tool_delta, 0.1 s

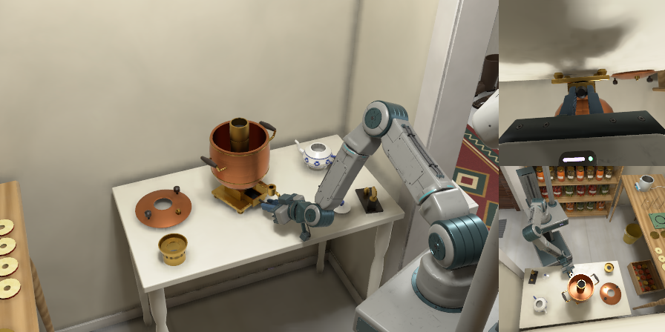R 56 1307 1439, -66 39 64, -70 1 -72, 18. Base. Camera 1356, 0 62 78, 100 0 0

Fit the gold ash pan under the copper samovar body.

R498496503498497499491 B500500500
